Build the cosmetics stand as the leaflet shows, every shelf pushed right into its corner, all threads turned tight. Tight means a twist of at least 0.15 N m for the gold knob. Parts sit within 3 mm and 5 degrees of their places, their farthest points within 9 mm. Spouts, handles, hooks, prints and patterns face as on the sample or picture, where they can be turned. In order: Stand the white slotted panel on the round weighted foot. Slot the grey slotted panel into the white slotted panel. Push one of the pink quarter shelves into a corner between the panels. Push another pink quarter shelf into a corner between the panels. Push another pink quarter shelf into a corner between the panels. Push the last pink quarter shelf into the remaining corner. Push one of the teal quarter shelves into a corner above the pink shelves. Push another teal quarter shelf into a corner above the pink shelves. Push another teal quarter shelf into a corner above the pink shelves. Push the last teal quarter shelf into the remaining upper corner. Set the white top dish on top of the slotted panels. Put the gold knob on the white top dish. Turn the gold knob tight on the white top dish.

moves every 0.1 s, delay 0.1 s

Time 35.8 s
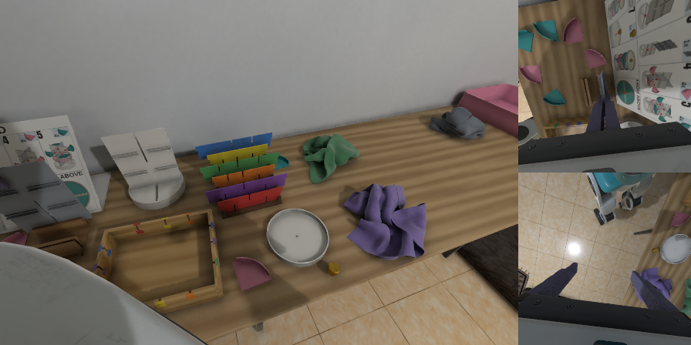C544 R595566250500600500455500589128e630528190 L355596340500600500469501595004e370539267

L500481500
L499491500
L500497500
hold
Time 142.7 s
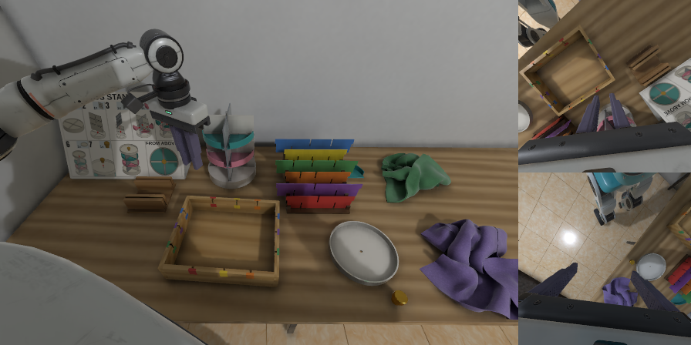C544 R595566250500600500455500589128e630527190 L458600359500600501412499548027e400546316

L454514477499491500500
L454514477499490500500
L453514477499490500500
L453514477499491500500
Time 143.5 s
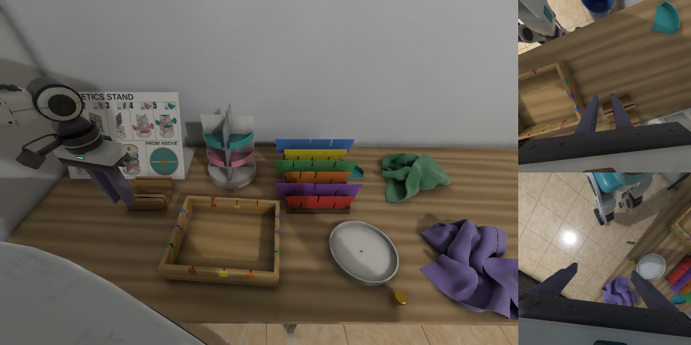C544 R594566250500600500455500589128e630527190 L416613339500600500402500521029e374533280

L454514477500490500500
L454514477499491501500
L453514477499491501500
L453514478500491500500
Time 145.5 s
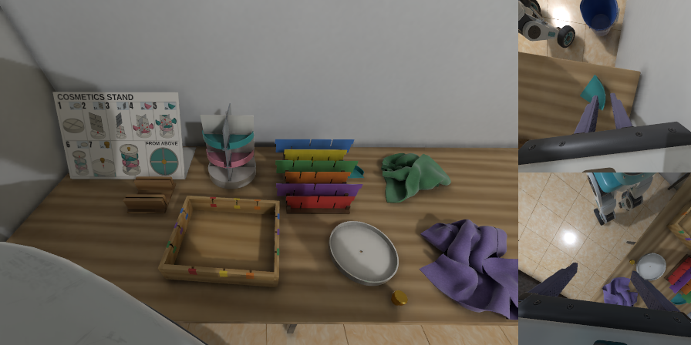C544 R594566250500600500455500589128e630527190 L344635304500600500404500471029e371528246

L500503500
L501508499
L501514499
L500517500
L500517500
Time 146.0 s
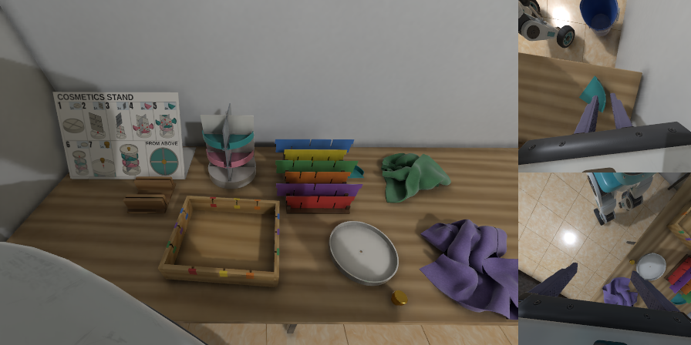C544 R594566250500600500455500589128e630527190 L345638304500600500404500471029e370529247

L500514500
L500511500
L500508500
L500504500
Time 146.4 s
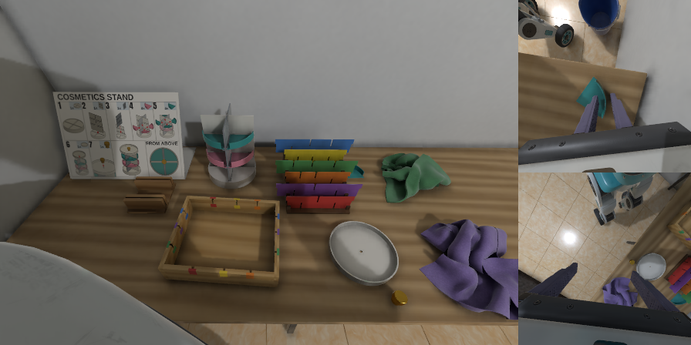C544 R594566250500600500455500589128e630527190 L345645304500600500404500471029e370532249

hold
hold
L500500500499500500471
hold
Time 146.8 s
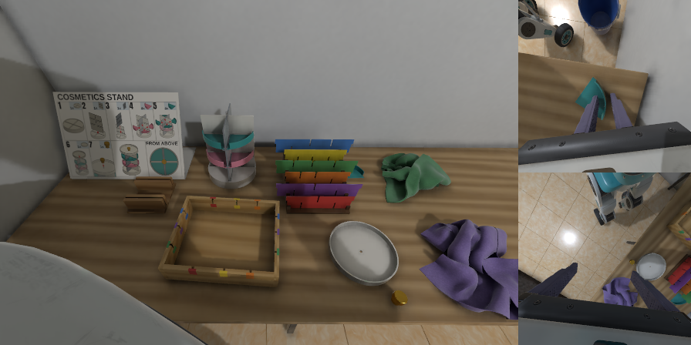C544 R595566250500600500455500589128e630527190 L345646304500600500404500471029e370532250

hold
hold
L500500500
hold
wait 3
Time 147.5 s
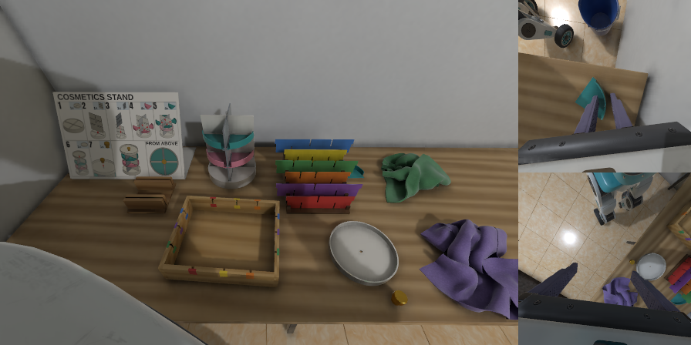C544 R595566250500600500455500589128e630527190 L345646304500600499404500471021e370532250

hold
hold
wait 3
L500495500
L501489500500501500500
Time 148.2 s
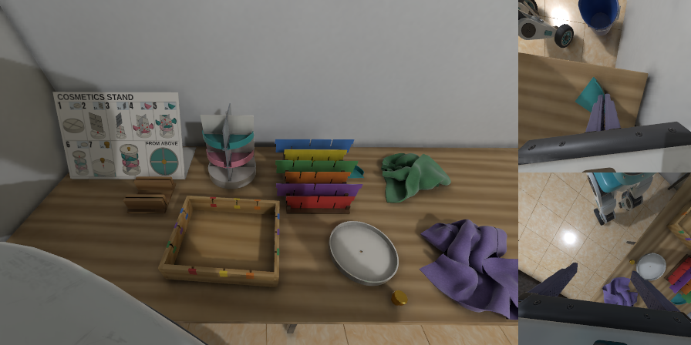C544 R594566250500600500455500589128e630527190 L345646304500600499404500471004e370532250

L504479500500504500500
L510472501500508500500
L523469502500513500500e504486484
L536470504500517500500
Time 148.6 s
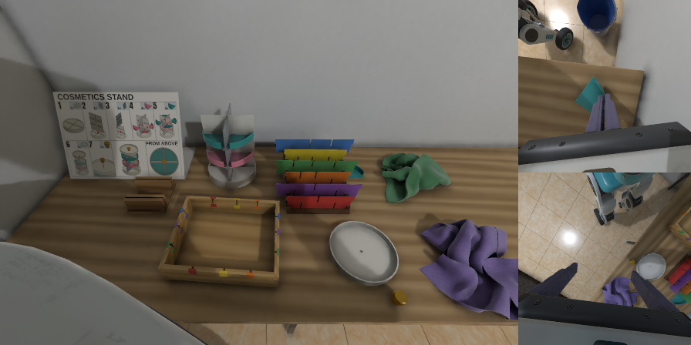C544 R595566250500600500455500589128e630527190 L347637304500600500403500478004e370528247

L543475505500518500500
L546481505500518499500
L548485505500518499500
L548488506500517499500
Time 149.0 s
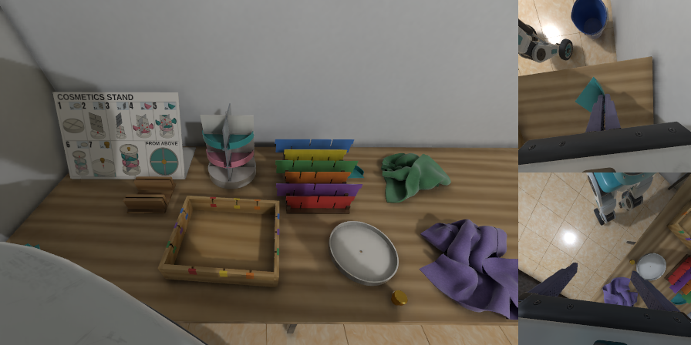C544 R594566250500600500455500589128e630527190 L365626306499600500400499504004e373521241

L542491505499515499500
L535493504499513499500e499501504
L524495503500509499500
L514497502500505500500
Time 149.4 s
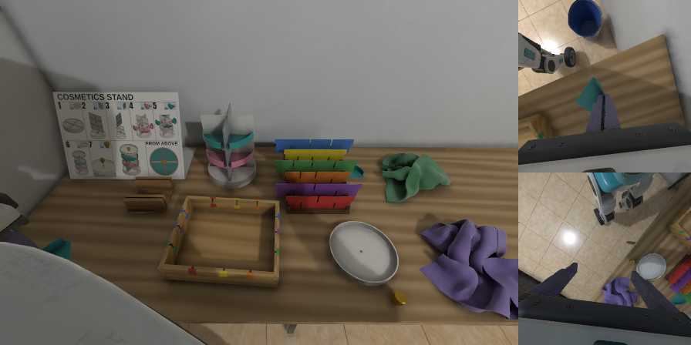C544 R594566250500600500455500589128e630527190 L383621308499600499404500528004e373518243

L507499501500502500500
hold
hold
L499499500500500499500
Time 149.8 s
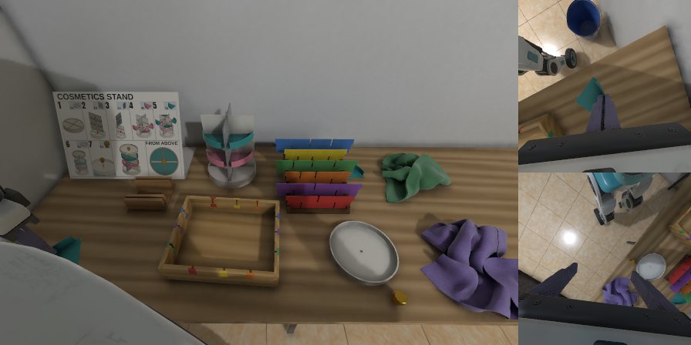C544 R594566250500600500455500589128e630527190 L387620309499600500405499532004e373519243

hold
L500500500
B500500499
B501500493
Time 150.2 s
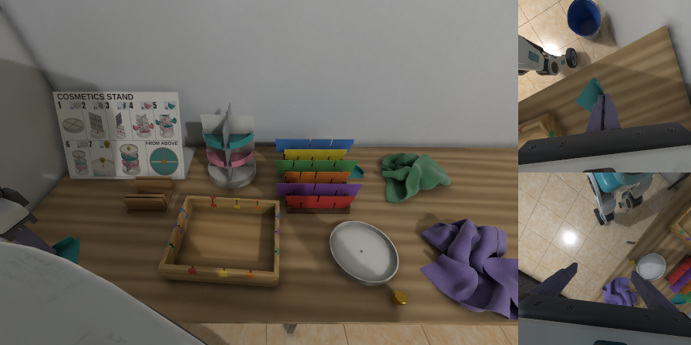C544 R594566250500600500455500589128e630527190 L387620309500600500405500532004e373519243

B502500480
B503500466
R501500499 L501500501 B504500453
B505500443
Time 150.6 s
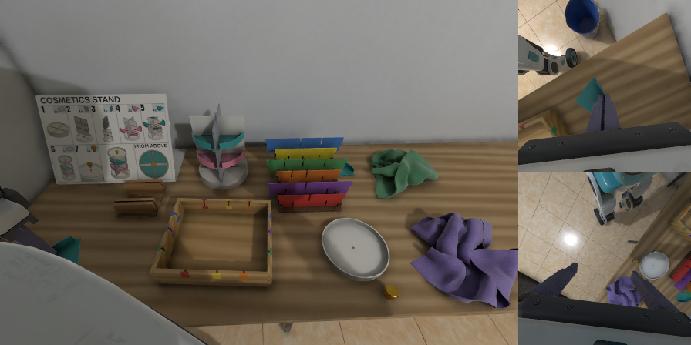C544 R595566250500600500455500589128e630527190 L387620309500600500405500532004e373519243

B506500436
B507499431
L501500500 B507499428
B506499428
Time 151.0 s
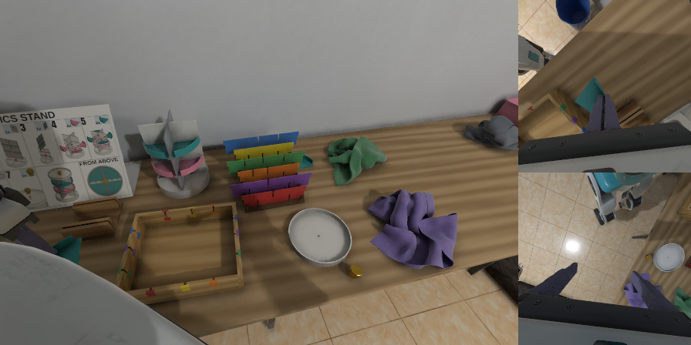C544 R595565250500600500455500589128e630527190 L387620309500600499405500532004e373519244

B506500432
B506500438
B505500447
B504500458
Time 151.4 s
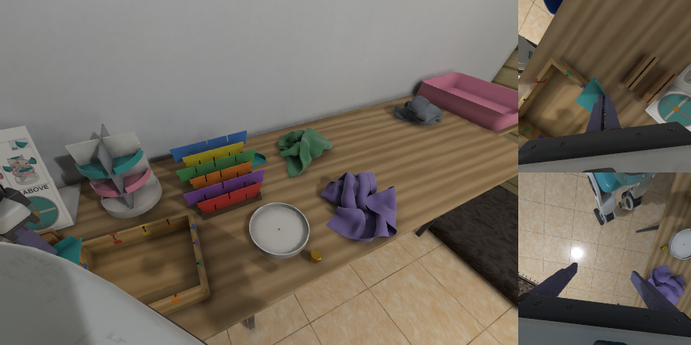C544 R595566250500600500455500589128e630527190 L387620309500600499405500532004e373519244

L499499499501500500500 B502500471
B501500485
R499500501 L499500499
hold
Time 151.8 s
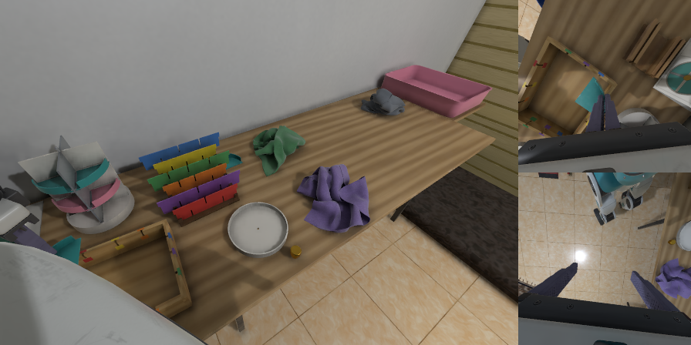C544 R595566250500600500455500589128e630527190 L387620309500600500405500532004e373519243

hold
hold
hold
L497496501
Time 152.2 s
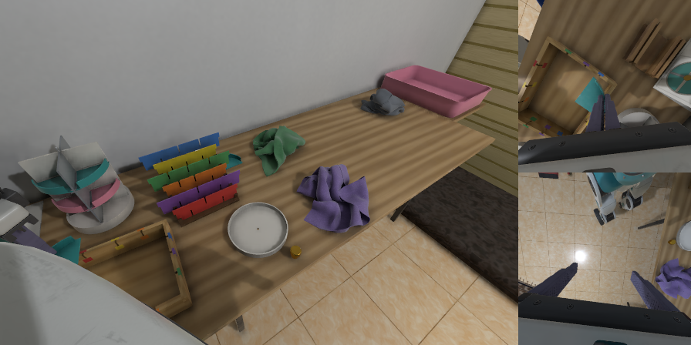C544 R594566250500600500455500589128e630527190 L387620309500600500405500532004e373519243

L492490501
L485481502
L479473503500499500500
L472466504
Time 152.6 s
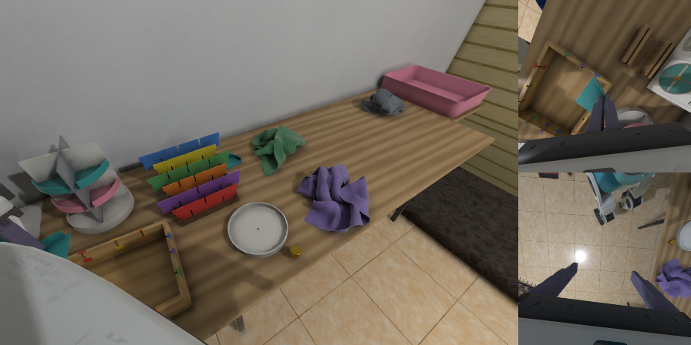C544 R594566250500600500455500589128e630527190 L382614309500600500405500532004e374518241

L468461505500499500500
L467459506500498500500
L466460508
L465464512500499501500
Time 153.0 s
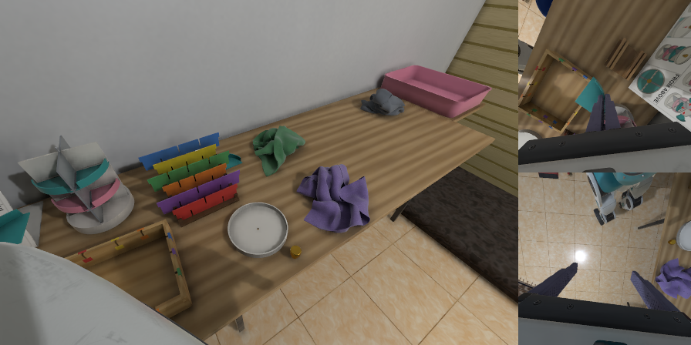C544 R594566250500600500455500589128e630527190 L368596312500600500405500530004e375515238

L464468518
L463474526500499501500
L463481532500498500500
L464489538500498501500
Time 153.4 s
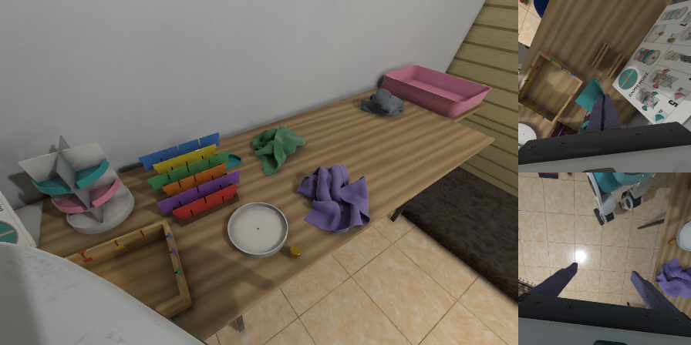C544 R594566250500600500455500589128e630527190 L352583321501600500404501529004e374514247

L467496542
L473502544500499502500
L478506544
L486508532500499502500
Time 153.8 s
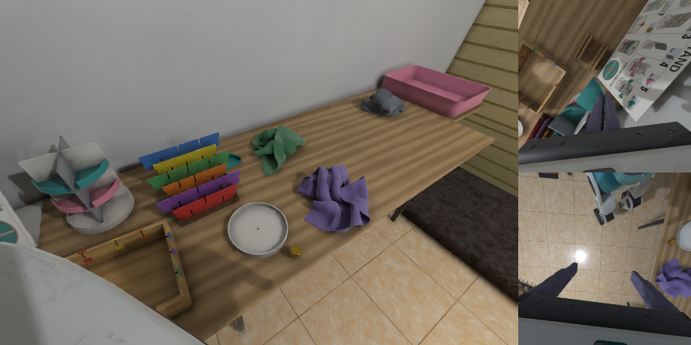C544 R594566250500600500455500589128e630527190 L340581339501600500404501527004e374520270

L495507517
L498504509501499501500
L500503508
L500504509
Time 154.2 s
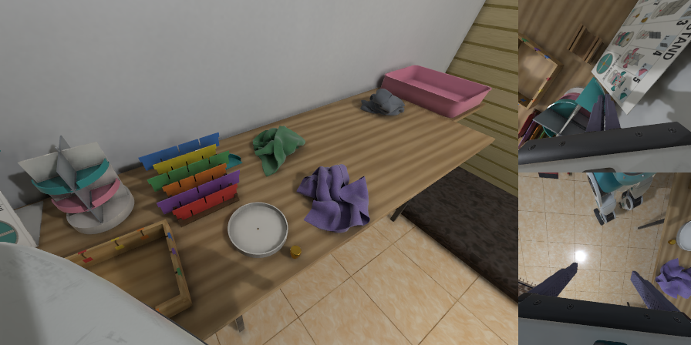C544 R594566250500600500455500589128e630527190 L337584347500600500403500526004e376526283

L500504508
L501503508
L501503508
L501504507
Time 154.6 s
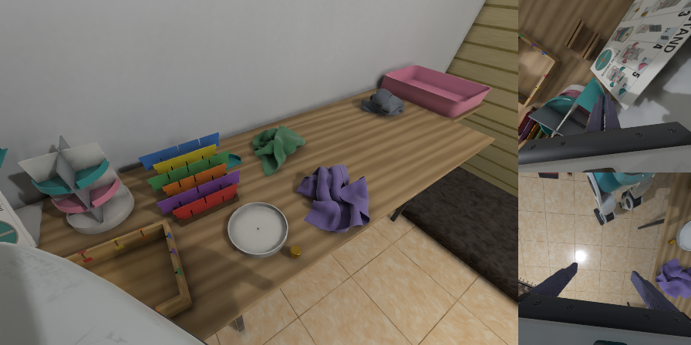C544 R594566250500600500455500589128e630527190 L338586351500600500403500526004e378529288

L500504507
L500502508500500501500e505500510
L501504508e505498512
L505509512500499500500e507499511
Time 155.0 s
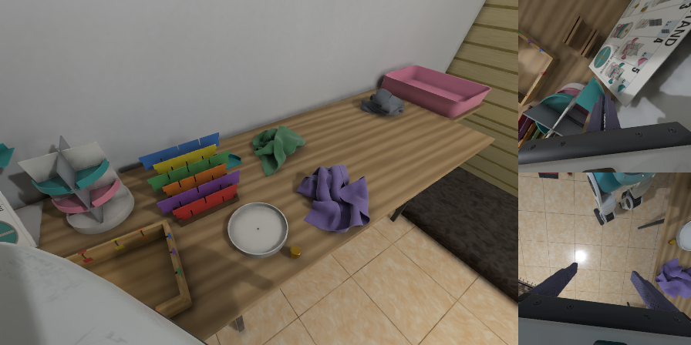C544 R594566250500600500455500589128e630527190 L338587354499600500403500525004e380532292

L513516518e507499511
L519520522e508496512
L523522522
L524523519501499500500
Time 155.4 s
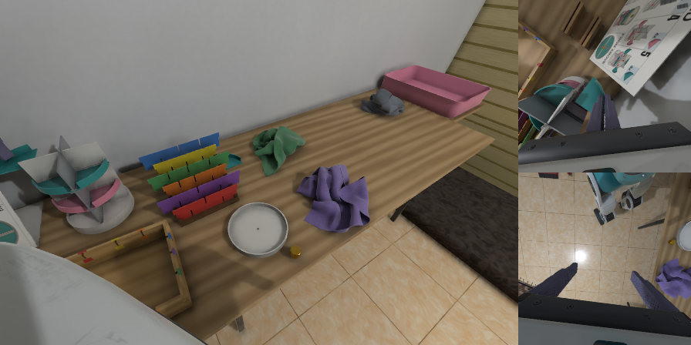C544 R594566250500600500455500589128e630527190 L344595361499600499403500524004e383530297

L520518514
L513512508
L507505505
hold
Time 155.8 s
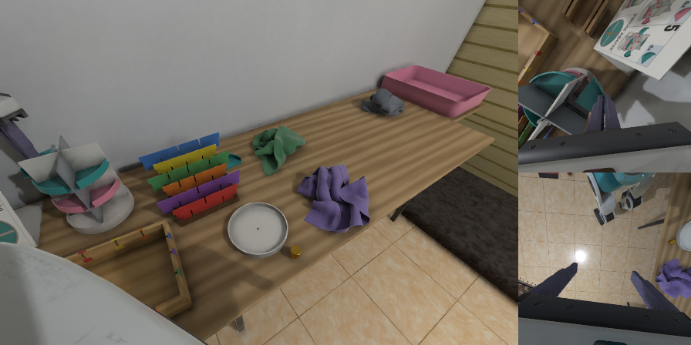C544 R594566250500600500455500589128e630527190 L352602367499600500403499524004e384531298

hold
hold
hold
hold
L507501496499500499500
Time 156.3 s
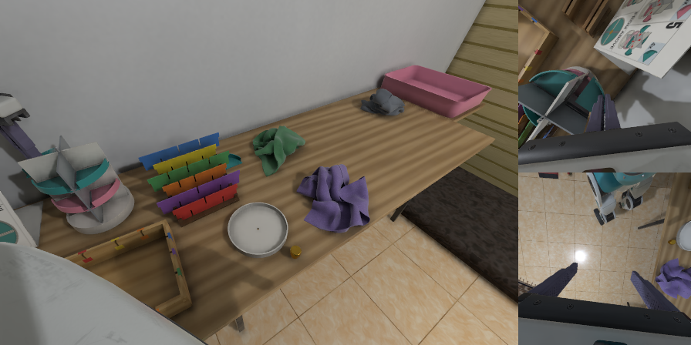C544 R594566250500600500455500589128e630527190 L352602367500600500403499524004e384531299

L515502494
L514502496
L509502498e494525493
L505504498500500501500e497526496
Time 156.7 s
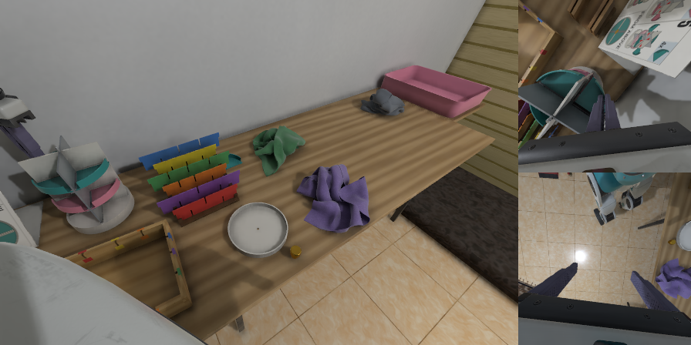C544 R594566250500600500455500589128e630527190 L357602366500600500403500524004e381536295

L503505499500500502500e500523498
Le501513499
L502502499
L504502499
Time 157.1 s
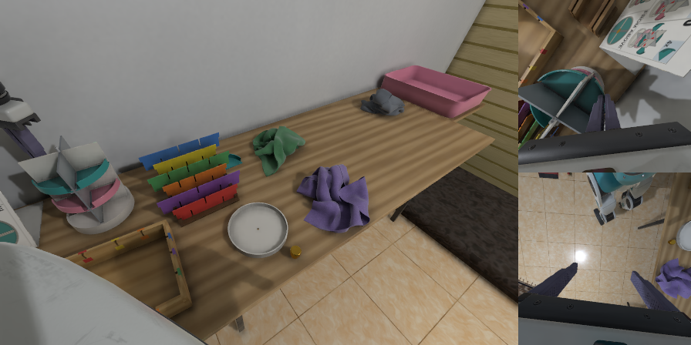C544 R594566250500600500455500589128e630527190 L358604365498600500403499524004e380546294

L505503499
L505503499500500501500
L506504498
L507504497500500500500
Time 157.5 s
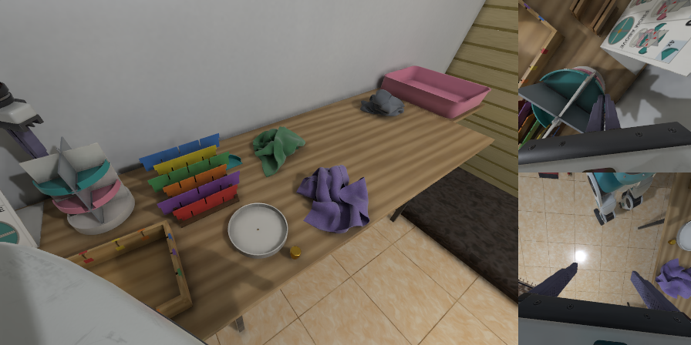C544 R594567250500600500455500589128e630528190 L359604365497600500403497524004e380549293

L507504497
hold
L503505499
L501505500
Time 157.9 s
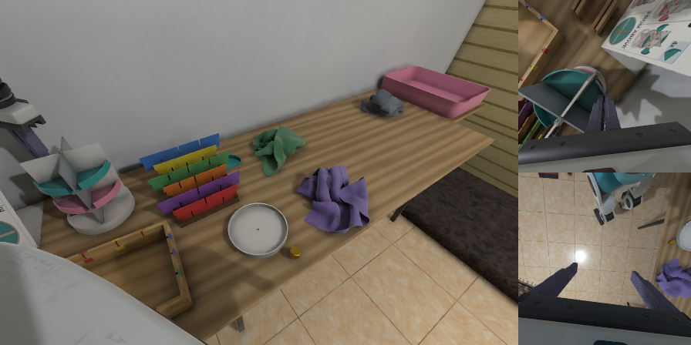C544 R594567250500600500455500589128e630528190 L361603364496600501403496523004e380552292

L498504501499500498500
L497503502499500497500
L498501501499501497500
L498500501500500499500
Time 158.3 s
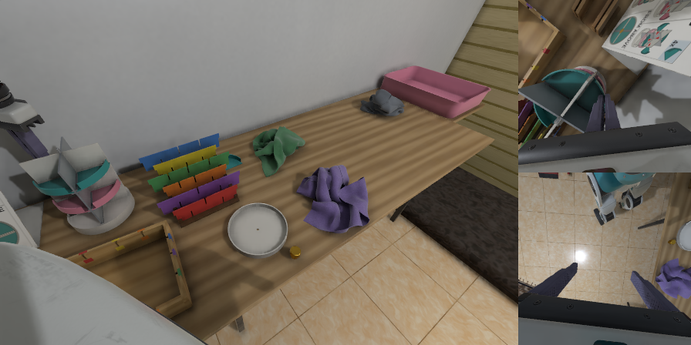C544 R594567250500600500455500589128e630528190 L360604365499600500403499523004e380549294

hold
hold
L499500501500500500518
hold
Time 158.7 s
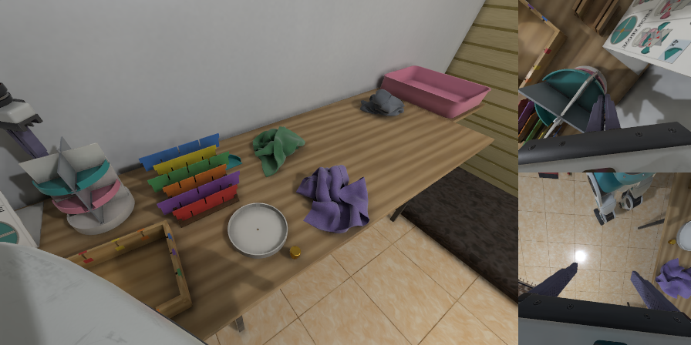C544 R594566250500600500455500589128e630528190 L360604365501600500403501523004e380548294

hold
hold
hold
hold
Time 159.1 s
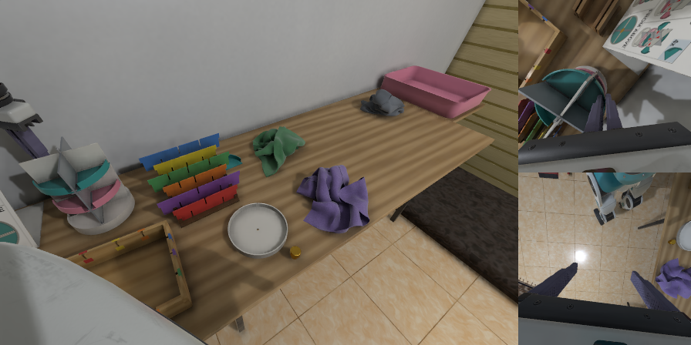C544 R594566250500600500455500589128e630528190 L360604365501600499403501523019e380547294

hold
hold
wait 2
L500495500
L500488500500501500500
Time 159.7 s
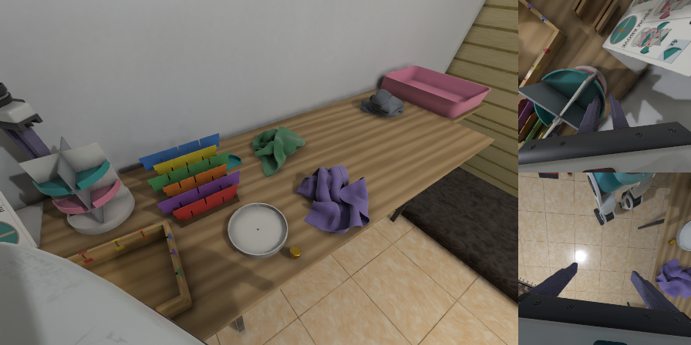C544 R594566250500600500455500589128e630528190 L360604365501600499403501523022e381547294

L503479499500504500500
L506471498500506500500
L512463497500509500500
L518461496500511500500
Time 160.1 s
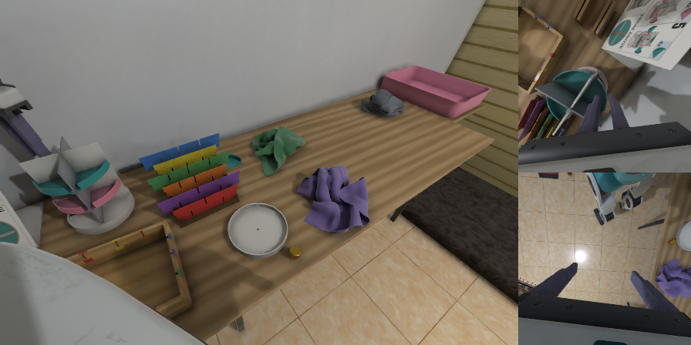C544 R594566250500600500455500589128e630528190 L362593364500600500405500530022e380543294

L519473496500508500500
L516487496500506500500
L514493496499505500500
L514493496499504499500
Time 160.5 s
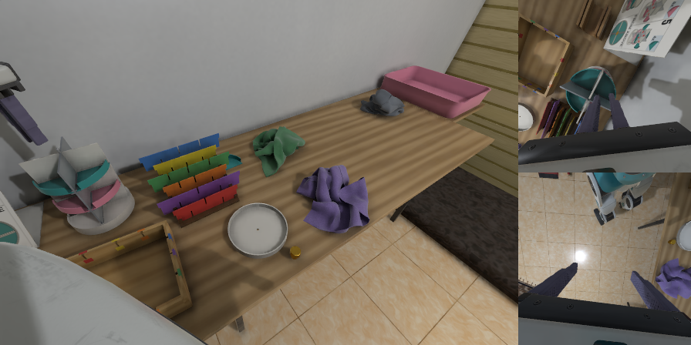C544 R594566250500600500455500589128e630528190 L369583363500600500409500542022e380543294

L514493496500504500500e498500497
L515494496500504500500e497497496
Re499499500 L516496496500504500500e497496496
L517499496500504499500e497499496
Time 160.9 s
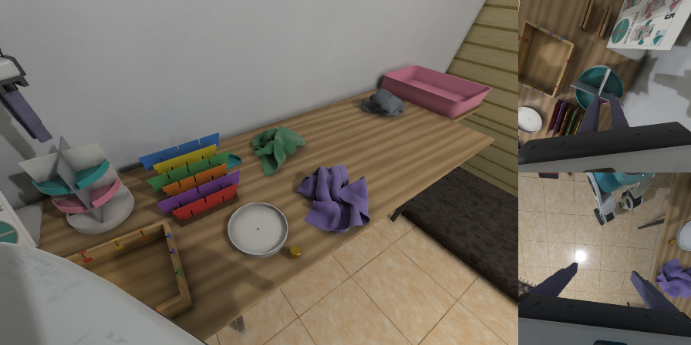C544 R594566250500600500455500589128e630528190 L376579361500600500412500547022e380543293

L519501495499505499500e497500496
L518500496500505500500e497500497
Re499500500 L518501495500505500500e498501496
L525505494500507499500
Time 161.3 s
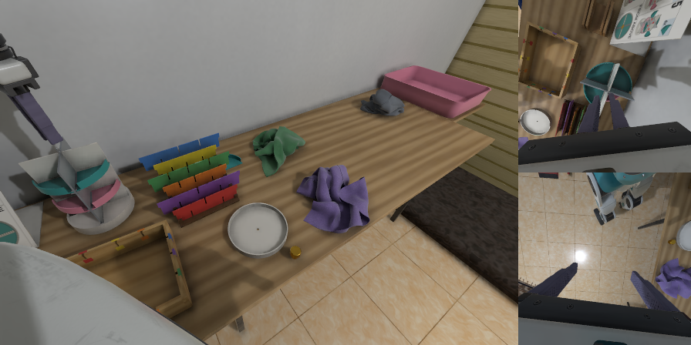C544 R594566250500600500455500589128e630527190 L383579359499600500415500553022e379543291

L537511492500510499500
L542519491500512499500
L540526491499512500500
L535528493499511500500
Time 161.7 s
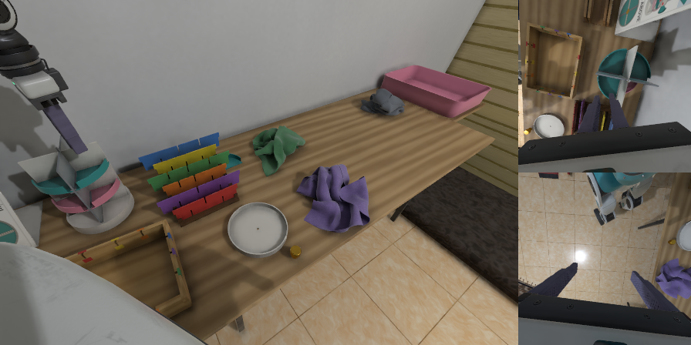C544 R594566250500600500455500589128e629526190 L401587355499600500426500567022e378545289

L529525495500509499500
L521519496500506499500
L513512497500504499500
L506506499
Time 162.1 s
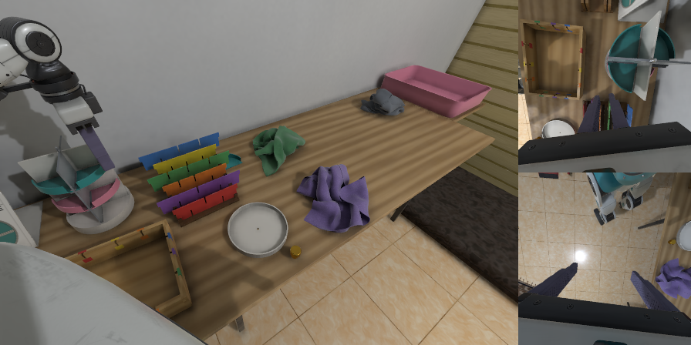C544 R594566250500600500455500589128e630526190 L411595353499600500433500574022e378545289

L502502500
hold
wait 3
B499500496
B496500484
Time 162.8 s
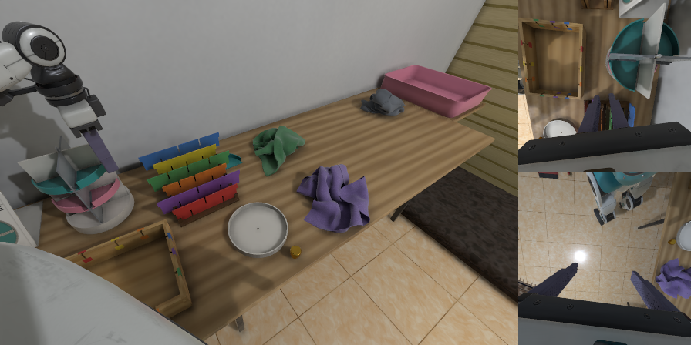C544 R594566250500600500455500589128e630526190 L412595353500600500434500575022e377546289

B492500467
L501499500 B488501452
R501500498 L502499500 B485501442
B484501435
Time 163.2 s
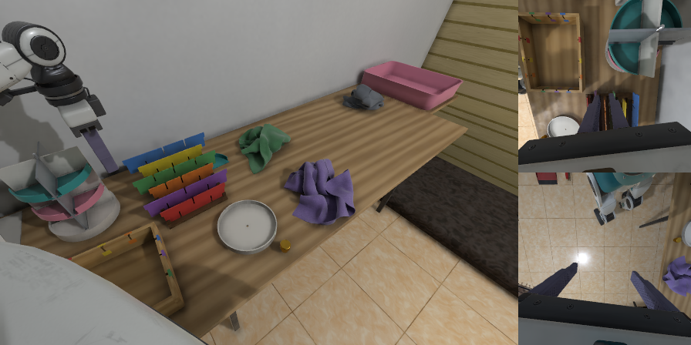C544 R594566250500600500455500589128e629526190 L412595353500600500434500575022e377545289

L500500500500501500500 B483501432
B484501434
B485501440
B488501449
